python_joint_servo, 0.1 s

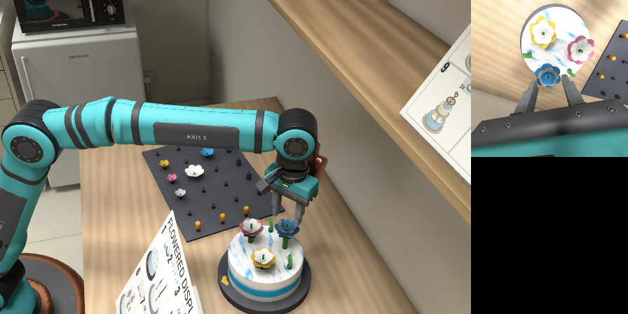R joints 11 22 68 0 91 -60, 859 -157 199, 0 0 -100, -76 65 0, 45. Camera 670 -948 982, 7 79 -61, 100 -8 1
arm.servo_j([0.194, 0.380, 1.179, 0.001, 1.581, -1.055])
arm.gripper.move(0.045)

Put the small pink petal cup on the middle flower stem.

arm.servo_j([0.163, 0.329, 1.202, -0.001, 1.606, -1.006])
